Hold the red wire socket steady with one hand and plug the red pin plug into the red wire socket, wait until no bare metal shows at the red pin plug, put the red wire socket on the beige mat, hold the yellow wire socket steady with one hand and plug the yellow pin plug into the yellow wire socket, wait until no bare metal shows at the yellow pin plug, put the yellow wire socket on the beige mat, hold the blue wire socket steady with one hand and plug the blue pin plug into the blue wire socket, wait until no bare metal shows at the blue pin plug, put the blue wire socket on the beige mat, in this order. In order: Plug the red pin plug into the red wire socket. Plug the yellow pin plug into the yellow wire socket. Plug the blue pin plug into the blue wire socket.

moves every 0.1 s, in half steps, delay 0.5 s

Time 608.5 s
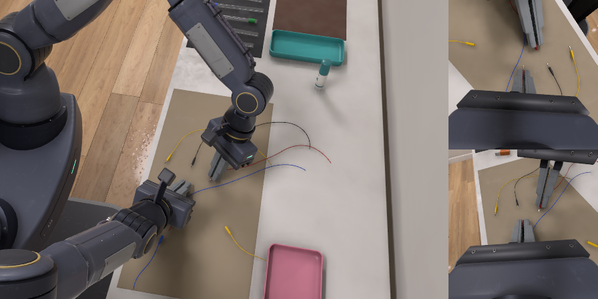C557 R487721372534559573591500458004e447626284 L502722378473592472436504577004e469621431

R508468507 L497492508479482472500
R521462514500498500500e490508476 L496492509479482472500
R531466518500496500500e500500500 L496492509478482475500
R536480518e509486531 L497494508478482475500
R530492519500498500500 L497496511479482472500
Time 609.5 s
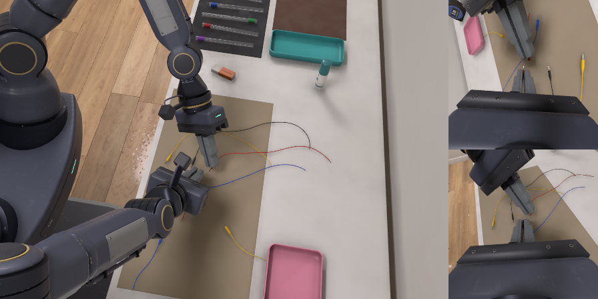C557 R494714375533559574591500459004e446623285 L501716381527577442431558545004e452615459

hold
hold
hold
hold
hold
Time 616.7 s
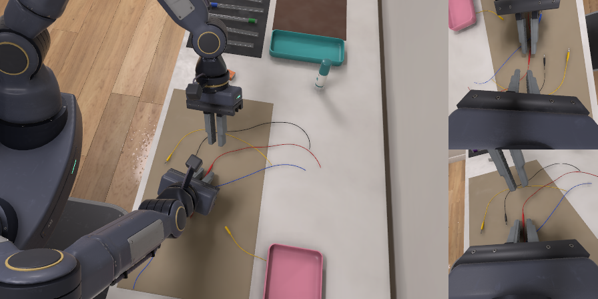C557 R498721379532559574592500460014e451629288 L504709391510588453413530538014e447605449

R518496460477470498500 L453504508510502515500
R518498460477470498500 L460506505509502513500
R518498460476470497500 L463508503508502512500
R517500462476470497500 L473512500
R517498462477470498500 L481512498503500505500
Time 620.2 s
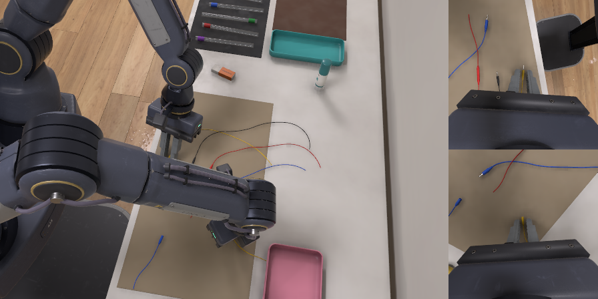C557 R511723345488597521585500552014e454621325 L476723389485594469410500543014e451605440

hold
hold
hold
R496482505500506500500 L498494501497502495500
R489462510500514500500 L500484500495504489500
R474452520499524498500 L500482500490508485500
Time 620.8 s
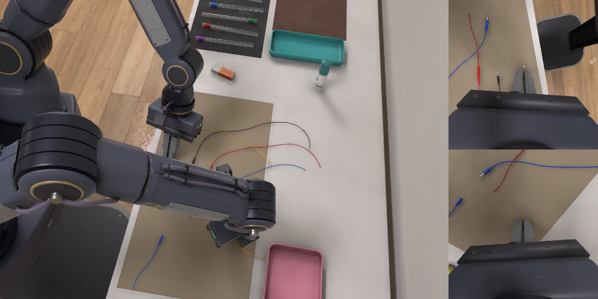C557 R511723345488597520585500552004e454621325 L476723389485594469410500543004e451605440

R462456526500530500500 L498486501486510480500
R456470532500534500500 L498490501484510477500
R456488532500536500500 L500492500485510479500
R456498532500536500500 L503492501485510479500
R458500528500536500500 L503492501485510479500
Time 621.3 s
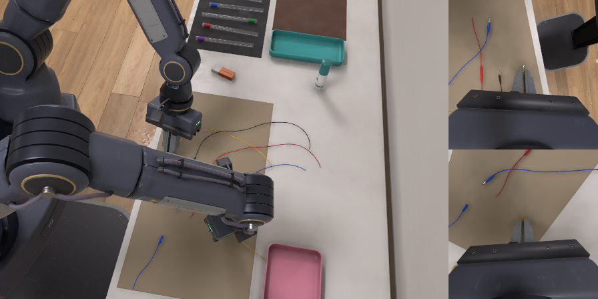C557 R510718347489597521589500546004e452618326 L477721389489593466411506545004e449604442

R460500527500536500500 L500494500485510479500
R458500528500536500500 L500494500482510478500
R460502527500536500500 L500494500482510478500
R460502527502536499500 L500494500485512479500
R462502526500534500500 L502494499485512479500
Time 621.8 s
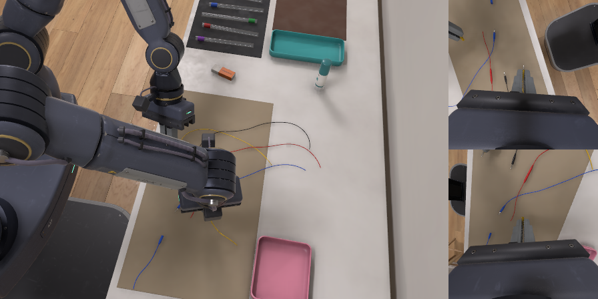C557 R498713356497597523599500515004e441607330 L477718390503588453419530551004e444604451

R461502525500534500500 L502496499485510479500
R460502527500536500500 L503496501485510479500
R457500526500536500500 L504494500485510479500
R456500529500534500500 L504494500485510479500
R456502532500534500500 L506494499485508479500
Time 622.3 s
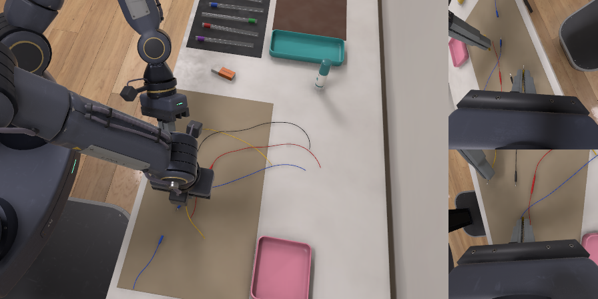C557 R488714363505597524598500480004e432601336 L478717390515578440433553552004e440611466

R460504536500534500500 L508494498491506487500
R466502542500534500500 L508494498
R484502540500528500500 L504496498500500500500
R501500538500520500500
R509500527502510499500
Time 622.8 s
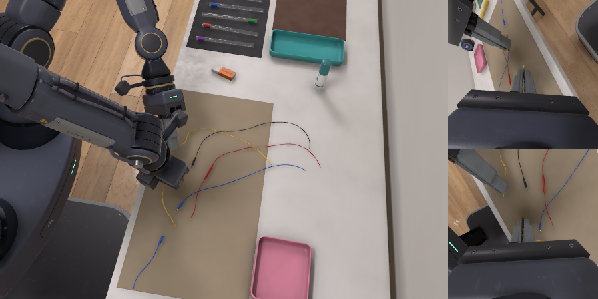C557 R477714371512597520586500449004e422597345 L479716390523565427451572549004e436626484

R510500515502504499500
hold
R500498500
R499498498
hold
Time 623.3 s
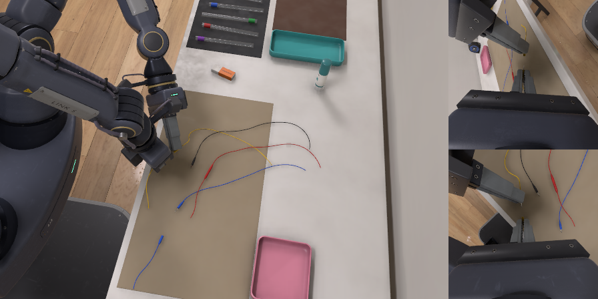C557 R472715382517597516570500429004e413599358 L481715390524562425454575547004e435631488

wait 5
L495500496
L491500491
L489498492
L492498493
L493498495
L492498493
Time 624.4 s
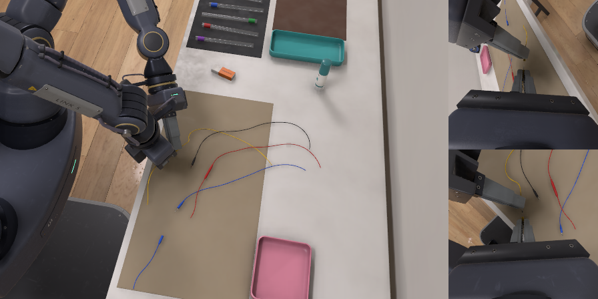C557 R474715383517597517570500428004e413600359 L481715390524562425454575547004e435631488

L492498493
L492498493
hold
hold
hold
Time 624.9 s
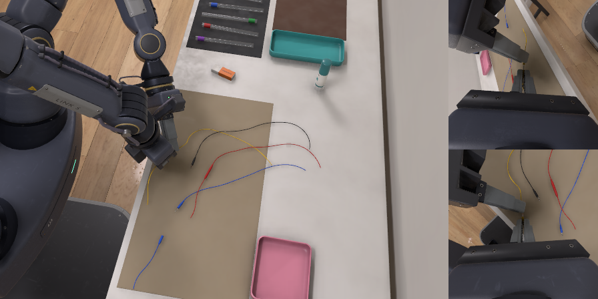C557 R474715383517597517570500428004e413600359 L479715389524562425454575547004e436631487

L492500493
L486500487
L481498481
L478498480
L483498484
L486498489
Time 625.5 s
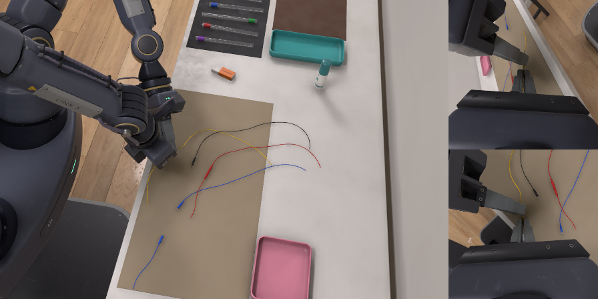C557 R474715383517597517570500428004e413600359 L478715388524562425454575547004e436631487

L496498497
L505498504
L505498506
L505498504
L504498503
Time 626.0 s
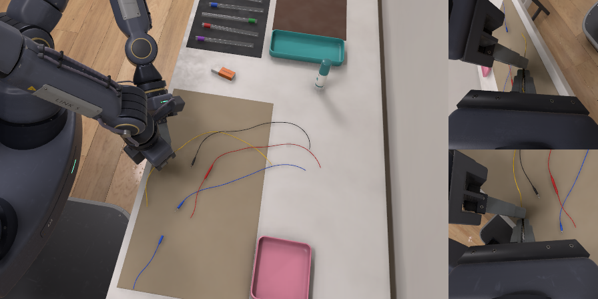C557 R473715382516597516570500428004e413600360 L476715386526562426454575547004e437630485

hold
hold
L501498502501498497515
L501500502501498497510
hold
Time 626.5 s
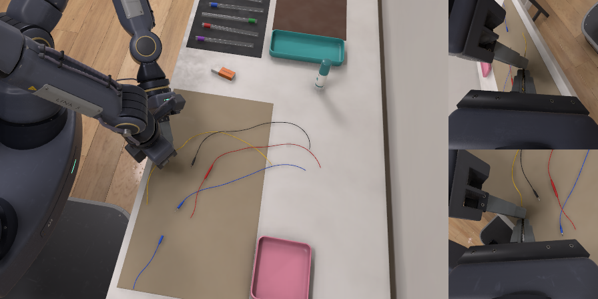C557 R474715383518597517570500428004e413600359 L477715387524562425454575547004e436631487

hold
L498498501500500500500
hold
L498496501
L500488513503500501500
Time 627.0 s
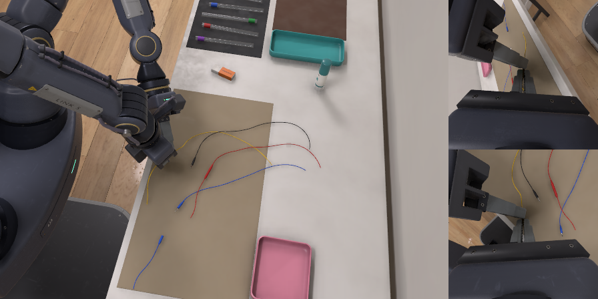C557 R474715383518597517570500428004e413600359 L478715387524561425455576547006e436631487

L504478529505500504500
R500508500 L521476541511500512500e474450480
R502520504 L541478544518500518500
R505526504 L550486535518500518500
R505526504 L548490527515500517500
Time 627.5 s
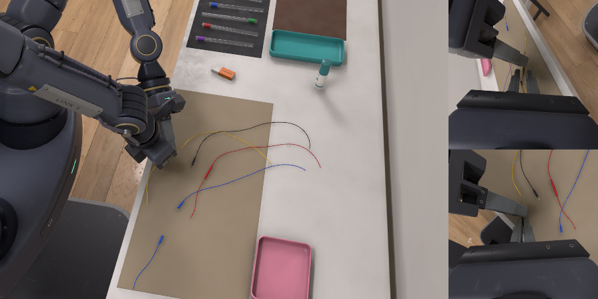C557 R474715383517597517570500428004e413600359 L478715388524561425455576547014e436631487

R504520503 L540494520513500512500
R501514502500500500514 L530496514508500507500
R498504501500500500510 L514498506
R497500499
L497498499
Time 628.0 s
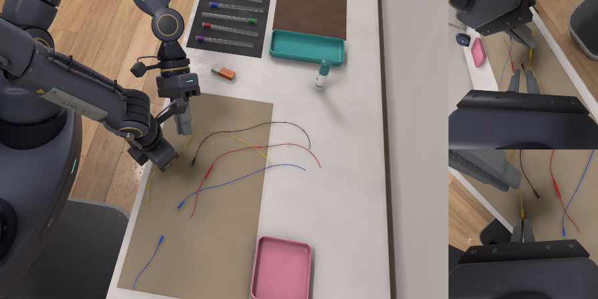C557 R475720384517597517570500428004e416602361 L487710398516573433446563556014e432619480

hold
hold
hold
hold
hold
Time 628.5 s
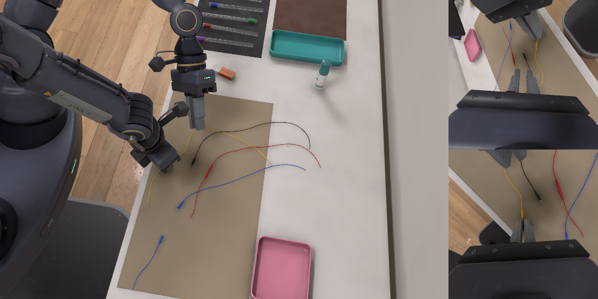C557 R475722385517597517570500428012e418604362 L492710401512577437443557559014e436616475

hold
R498496496 L498498496501500502500
R494480492502498499500 L496498484505498504500
R490460485505496497500 L496498471506496508500
R489450465512492492500 L494498458511494512500
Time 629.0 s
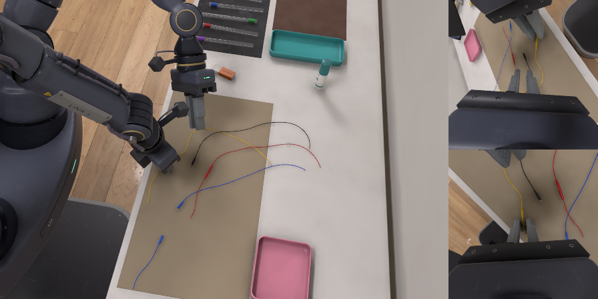C557 R475722385517597517570500428014e418604362 L492710401512577437443557559014e436616475

R490452445519486488500 L493498452513492516500
R491466430524482485500 L493498447514492518500
R495482428524480485500 L493498452514492520500
R498492434522482486500e533502349 L494498458514492520500
R499494437522482486500e524514362 L495498460514492518500
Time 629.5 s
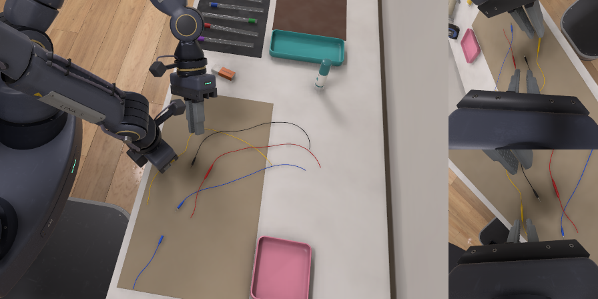C557 R474717382518596520571501430014e416601358 L492710397509579440439553559014e438615472

R498496438522482486500e513522372 L496498462514492518500
R497498437524482485500e504526385 L495498460514490518500
R498498431524482485500e498528400 L494500458514490518500
R499496428525480483500e494530409 L493500456512492519500
R499498428523480484500e495530424 L493504456512492519500
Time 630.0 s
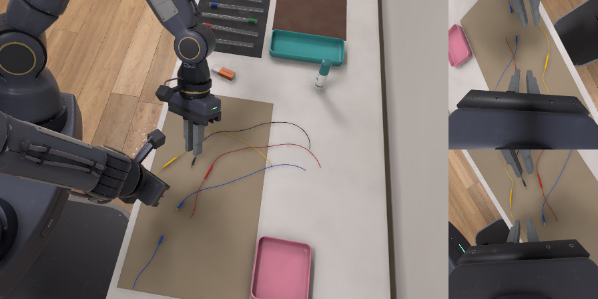C557 R473711366525588541581504442014e422594320 L491709386500586450428535560014e447609457

R499500428522482486500e499530442 L492508457513492516500
R499502437519486488500 L493510465509494513500
R500506448513490491500 L493512474506496508500
R502510470509494495500 L494512485505498504500
R504514494504496498500 L495510491501500502500
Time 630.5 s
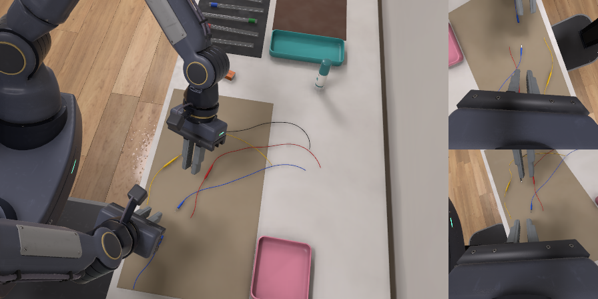C557 R473710347527571565591503459014e422600290 L490710373487591461418512556014e454609444

R504512507 L496508497
hold
hold
hold
hold
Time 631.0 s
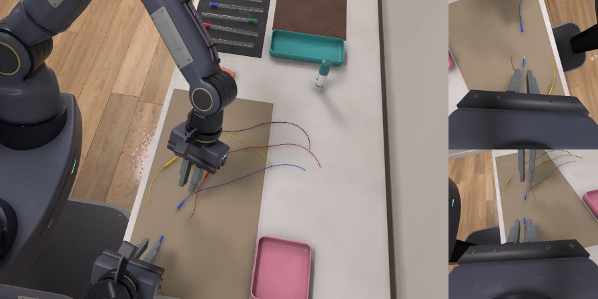C557 R473711333525559577595500469014e423607279 L488713365479592468415500553014e460612434

hold
hold
R499498503
hold
hold
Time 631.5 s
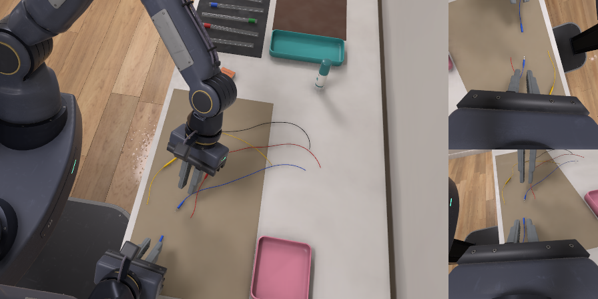C557 R474713334525559577595500469014e424609278 L488714365479592467415500553014e461613434

hold
hold
hold
hold
R502510513 L491510491500502500500
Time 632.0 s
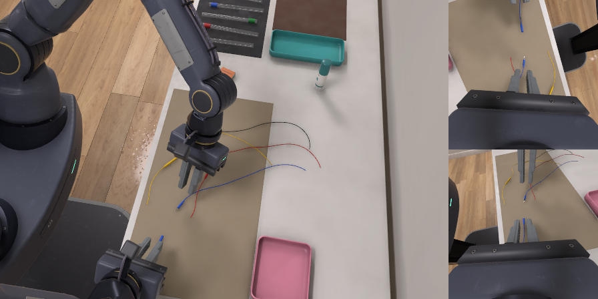C557 R474713334525559577595500469014e425609278 L488714365479592467415500553014e461613434

R507524526 L483522480
R507530528 L481528476500504500500
R506528521 L486528480
R503522514 L490524489500502500500
R499516507502500499500 L493518495
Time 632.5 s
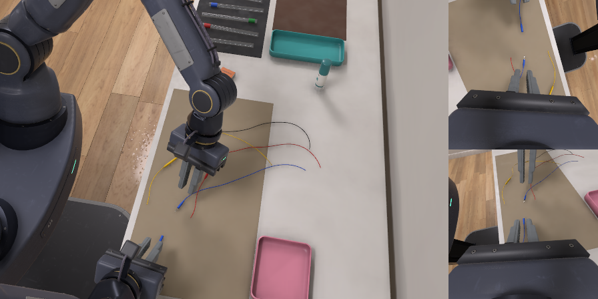C557 R474713335525559577595500469014e425609278 L488714365479592467415500553014e461613434

R499512503 L497512499e511512503
R498508501 L498508501e507510505
hold
R498502501
R498502501498500501487 L498502501500500500486
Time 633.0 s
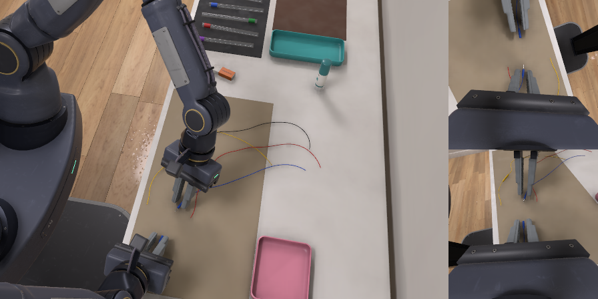C557 R476720340525559577595500469014e432615277 L485721360478592468417500555014e465616429

hold
hold
hold
hold
hold
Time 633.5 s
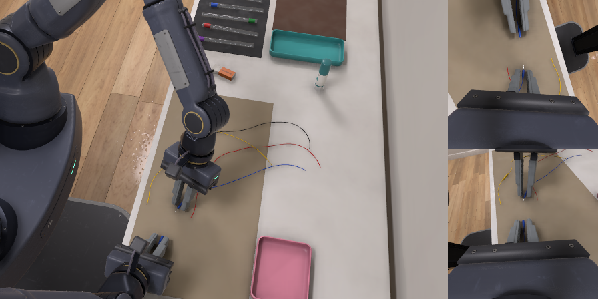C557 R476721340525558577595500469014e433617276 L485722360478592468417500555014e466617430

hold
hold
R500490504500502500500 L498492501494500492500
R501476506500504500500 L499482503489500483500
R504462512500510500500 L499480503485498474500
R507460519500516500500 L499486503481498472500
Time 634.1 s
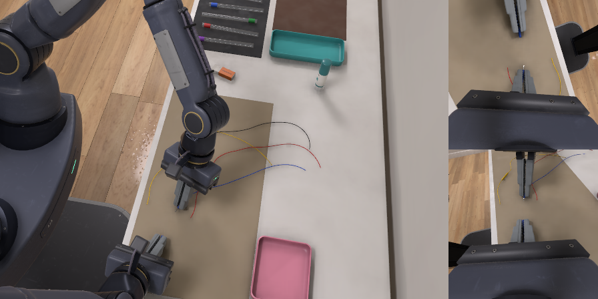C557 R476721340525559577595500469004e433616276 L485722360479592468417500555004e466617430

R514472527499518498500 L501488502479498468500
R517486534499518498500 L503490501479498468500
R517496534500518500500 L501492502479498468500
R515500530500514500500 L501492502479498468500
R512502523500510500500 L501492502479498468500
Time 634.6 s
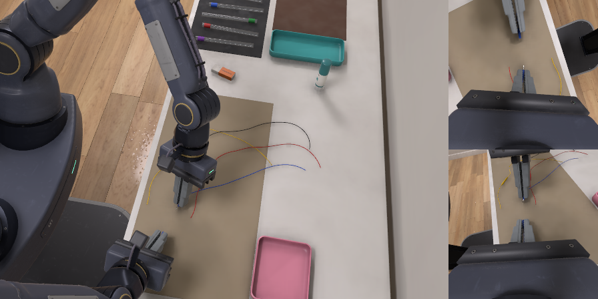C557 R477717341528559576594500465004e430613277 L485720360489591461417513554004e462613433

R509500518500506500500 L503492501479498468500
R505500513 L505492502479498468500
R503500510 L505492502482498469500e513512500
L505490502486498478500
L507490501492498488500
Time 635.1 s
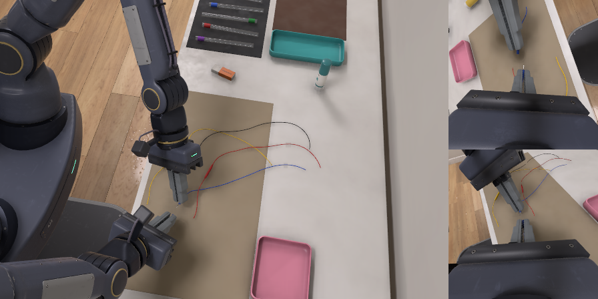C557 R481713349539559571588500452004e430613278 L485718360513583446424544548004e457610440

L505494502
L502498499499500498500
hold
hold
L498498501
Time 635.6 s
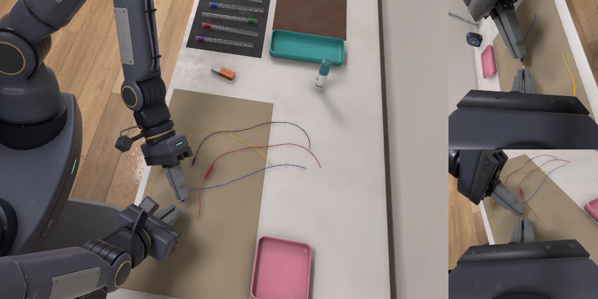C557 R483714353541559569586500449004e432614279 L487716361537564432441572536004e458612442

hold
hold
hold
hold
hold
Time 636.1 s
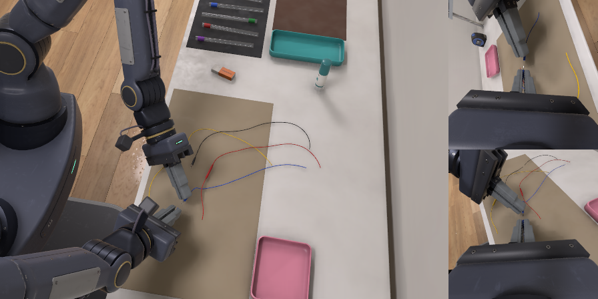C557 R483714353541559569586500449004e432614278 L488715361538562431443574534004e459613443

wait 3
L495500494
L492500488
L492498488
L495498494
L494498496
L494500496
L495500494
L494498492
